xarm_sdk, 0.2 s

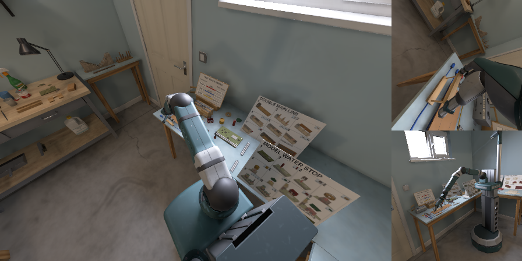R 769 -92 70, 8 -30 -95, 97 26 0, 71, tips 15 -13 123, 15 104 124, 6 44 74. Base. Camera 4 132 858, 53 -34 -78, -54 -84 0
arm.set_servo_cartesian([769.5, -92.5, 69.7, -180.0, 17.9, 105.0])
arm.set_gripper_position(632)
arm.move_thumb(15.0, -12.6, 122.9)
arm.move_index(14.8, 103.7, 124.3)
arm.move_middle(6.2, 43.7, 73.8)
base.move(0.0, 0.0, 0.0)

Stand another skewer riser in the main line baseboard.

arm.set_servo_cartesian([769.5, -92.5, 69.9, -179.9, 18.0, 104.9])
arm.set_gripper_position(571)
arm.move_thumb(15.0, -7.6, 124.9)
arm.move_index(14.8, 99.4, 125.3)
arm.move_middle(6.2, 43.8, 73.9)
base.move(-0.2, 0.0, 0.0)
